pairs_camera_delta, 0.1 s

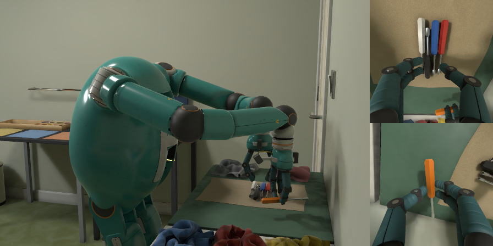R 279 216 1193, 1 98 18, -12 -17 98, 13, tips 0 -16 145, 12 14 146, -12 14 146. L 251 178 1368, 2 98 17, 96 3 -28, 32, tips 0 25 145, 12 -24 146, -12 -24 147. Base. Camera 1299, -1 -98 -17

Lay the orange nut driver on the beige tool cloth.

R: position x=-4 y=-6 z=+15 rotation rx=+0.0 ry=-6.4 rz=-1.1 grip=-13 thumb thumb_x=+0 thumb_y=+12 thumb_z=-5 index index_x=+0 index_y=-8 index_z=-3 middle middle_x=+0 middle_y=-10 middle_z=-3 | L: position x=+12 y=-3 z=+8 grip=+1 thumb thumb_x=+0 thumb_y=+0 thumb_z=+0 index index_x=+0 index_y=+0 index_z=+0 middle middle_x=+0 middle_y=+0 middle_z=-1 | base forward=+0 left=+0 turn_left=+0.0
